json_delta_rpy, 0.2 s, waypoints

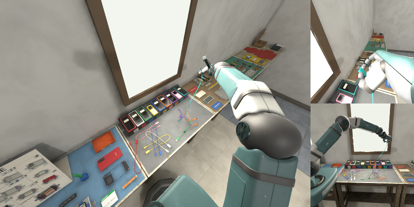R 627 541 410, 3 70 -72, 100 -3 1, 3, tips 18 34 105, 20 59 107, 7 45 62. Base. Head 52 50. Camera -13 234 825, 40 51 -77, 79 -62 0

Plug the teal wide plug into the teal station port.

{"arm": {"position": {"x": 44.6, "y": 23.0, "z": -11.1}, "rotation": {"roll": 0.8, "pitch": -0.6, "yaw": -1.0}, "grip": 0.00, "thumb": {"thumb_x": 1.1, "thumb_y": 11.3, "thumb_z": -5.4}, "index": {"index_x": 1.8, "index_y": -14.9, "index_z": -10.0}, "middle": {"middle_x": 0.0, "middle_y": 0.0, "middle_z": -0.1}}}
